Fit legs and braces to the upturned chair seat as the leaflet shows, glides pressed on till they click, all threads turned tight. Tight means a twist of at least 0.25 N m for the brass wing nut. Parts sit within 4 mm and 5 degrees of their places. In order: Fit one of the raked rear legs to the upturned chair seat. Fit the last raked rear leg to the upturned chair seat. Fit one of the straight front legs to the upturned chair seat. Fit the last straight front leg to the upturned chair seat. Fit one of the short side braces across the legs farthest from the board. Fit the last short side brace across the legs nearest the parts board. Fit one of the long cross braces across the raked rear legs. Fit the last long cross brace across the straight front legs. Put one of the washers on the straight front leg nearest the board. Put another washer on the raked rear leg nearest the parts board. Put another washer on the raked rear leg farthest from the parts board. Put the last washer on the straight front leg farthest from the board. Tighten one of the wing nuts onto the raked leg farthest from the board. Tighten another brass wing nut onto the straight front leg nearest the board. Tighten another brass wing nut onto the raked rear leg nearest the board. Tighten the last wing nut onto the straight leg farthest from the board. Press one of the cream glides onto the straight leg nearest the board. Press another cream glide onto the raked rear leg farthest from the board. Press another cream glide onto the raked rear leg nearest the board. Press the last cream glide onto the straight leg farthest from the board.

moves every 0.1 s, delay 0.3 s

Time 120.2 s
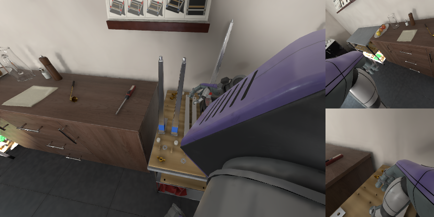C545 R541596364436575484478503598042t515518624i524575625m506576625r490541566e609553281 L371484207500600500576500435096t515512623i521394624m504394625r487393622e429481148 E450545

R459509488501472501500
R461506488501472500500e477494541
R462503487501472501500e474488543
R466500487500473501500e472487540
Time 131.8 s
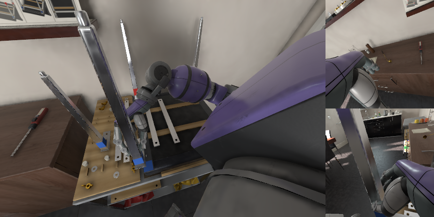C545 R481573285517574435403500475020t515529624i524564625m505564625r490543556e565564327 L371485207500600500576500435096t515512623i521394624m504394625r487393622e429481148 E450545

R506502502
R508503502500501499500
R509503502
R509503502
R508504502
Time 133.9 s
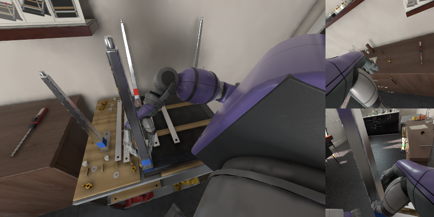C545 R486578286516575436403502478020t515529624i524564625m508565625r490543556e573561325 L371485207500600500576500435096t515512623i521394624m504394625r487393622e429481148 E450545

hold
hold
hold
R500500501
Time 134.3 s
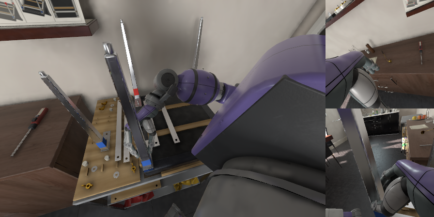C545 R486580286516575436403502478020t516529624i524564625m507564625r490543556e573561325 L371485207500600500576500435096t515512623i521394624m504394625r487393622e429481148 E450545

R500502502499499500500
R500503501
R500504501
R500505500
R500505500
R500505500
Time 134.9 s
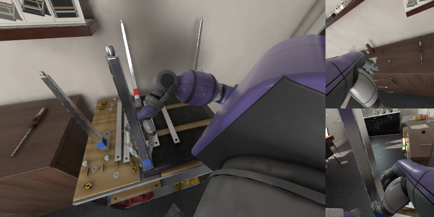C545 R486581287517574435403502477020t516529624i524564625m507564625r490543556e573562324 L371485207500600500576500435096t515512623i521394624m504394625r487393622e429481148 E450545

R500505501
R500504500
R500504500
R500504500
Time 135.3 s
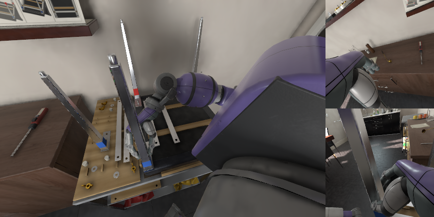C545 R486583287517574435403502477020t516529624i524564625m507564625r490543556e573563324 L371485207500600500576500435096t515512623i521394624m504394625r487393622e429481148 E450545

R500504500
R500504500
R500504501
R500503501
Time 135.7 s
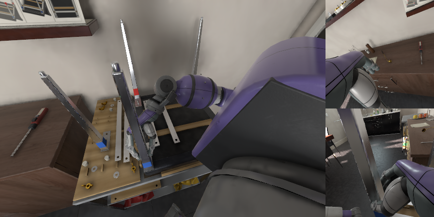C545 R486585287517574435403502477020t516529624i524564625m507564625r490543556e574563323 L371485207500600500576500435096t515512623i521394624m504394625r487393622e429481148 E450545

R500503500
R500503500
R500499500
hold
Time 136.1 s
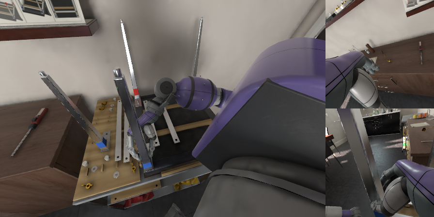C545 R486587287517574435403502477020t516529624i524564625m507564625r490543556e574564323 L371485207500600500576500435096t515512623i521394624m504394625r487393622e429481148 E450545

hold
hold
hold
hold
R500501501t504525491i497486495m499488495
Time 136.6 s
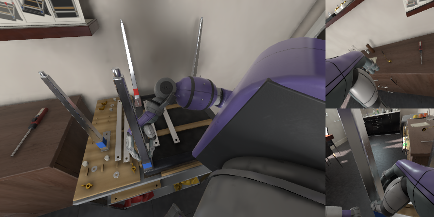C545 R486587287517574435403502477020t516529624i524564625m507564625r490543556e574564323 L371485207500600500576500435096t515512623i521394624m504394625r487393622e429481148 E450545

R499504502t501510497i499495498m500495498
R499505503t500499500i500501500m500501500
R499505504
R498503506t498499500i500502500m500502500
R497499509t499499500i500502500m500502500
R496493516500500501500t499496500i500505500m500505500r500499501
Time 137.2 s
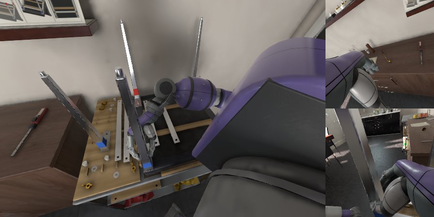C545 R485588287517574435403502476023t518527624i524564625m507565625r490543556e573565323 L371485207500600500576500435096t515512623i521394624m504394625r487393622e429481148 E450545

R493489521t499492500i500509500m500509500r500498505
R484492522r500497506
R474499523t499496500r500498506
R462506526r500499505
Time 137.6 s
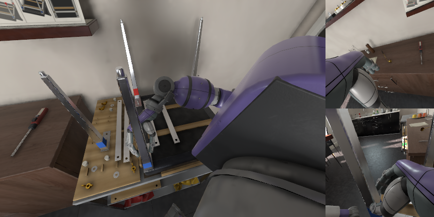C545 R485587291517574435403501477029t516524624i524568625m507568625r490543556e572565323 L371485207500600500576500435096t515512623i521394624m504394625r487393622e429481148 E450545

R453511532t500501500
R448514536501501501500t500501500r500500502
R448514537
R448511537501501502500r500500501
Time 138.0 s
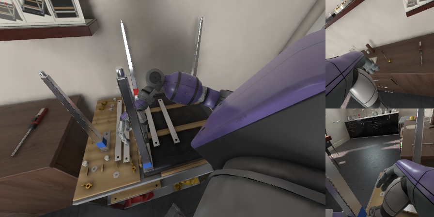C545 R474586302517574435403501477043t515517624i524575625m507576625r490540564e559570326 L371485207500600500576500435096t515512623i521394624m504394625r487393622e429481148 E450545

R446509536
R445510525501500501500
R445511512501499500500
R456513499501499500500
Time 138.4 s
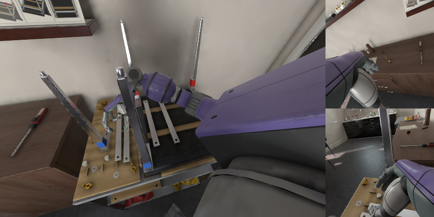C545 R453591317515574435403500477042t515518624i524575625m507576625r490540566e534573328 L371485207500600500576500435096t515512623i521394624m504394625r487393622e429481148 E450545

R471513491
R486510493
R495504498
R499501500
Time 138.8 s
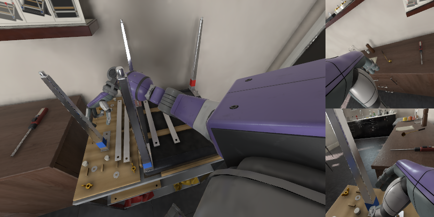C545 R431596323517574435403500475042t515518624i524575625m507576625r490540566e509567326 L371485207500600500576500435096t515512623i521394624m504394625r487393622e429481148 E450545

hold
R500500499
R502502494
R504503488500499499500
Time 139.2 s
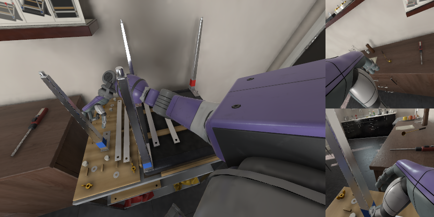C545 R427598321516574435403500476042t515518624i524575625m507576625r490540566e506568324 L371485207500600500576500435096t515512623i521394624m504394625r487393622e429481148 E450545

R505504486
R504504486
R503504488
R502503490
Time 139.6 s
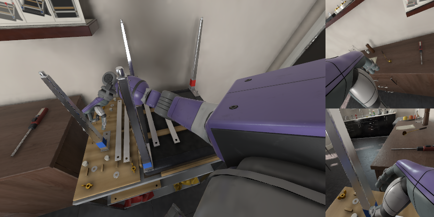C545 R428599319516575435403500475042t515518624i524575625m507576625r490540566e508570324 L371485207500600500576500435096t515512623i521394624m504394625r487393622e429481148 E450545

R502502493
R501501496
hold
R500501499
